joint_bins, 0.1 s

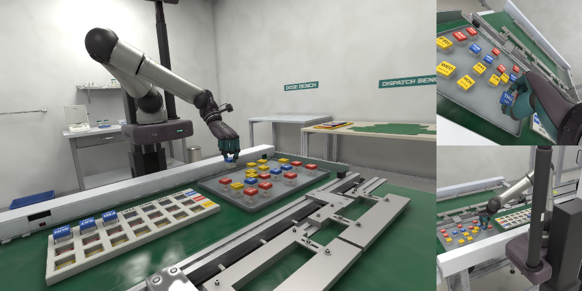R joints 40 62 70 125 -119 56 98, 485 112 82, 0 0 -100, 100 4 0, 14, tips 15 26 124, 15 66 125, 7 44 63, -10 42 57, -22 42 51. Torso joints 750. Base. Camera 1067 -345 286, -80 56 -21, 59 81 -8

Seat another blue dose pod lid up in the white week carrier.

144 126 126 128 128 116 118 1 128 128 128 128 128 128 128 128 128 127 129 127 128 128 128 128 128 128 128
